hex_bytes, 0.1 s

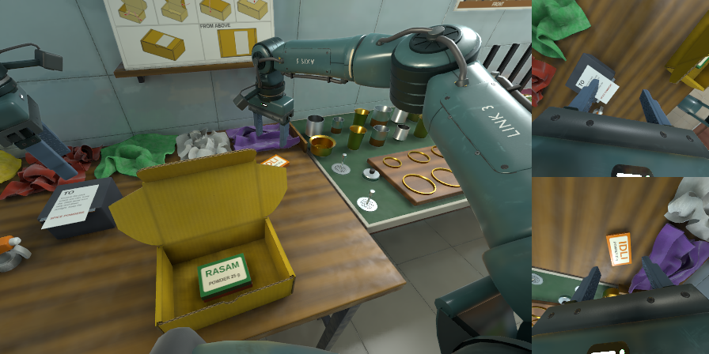R 14 318 555, 3 99 12, -77 -5 63, 74. L -351 228 319, 13 98 14, 64 3 -77, 73. Base. Camera 439, 0 64 77, 100 0 0

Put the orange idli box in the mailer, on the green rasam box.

7E481A8A284A7B684D548800800800800800800553800800800
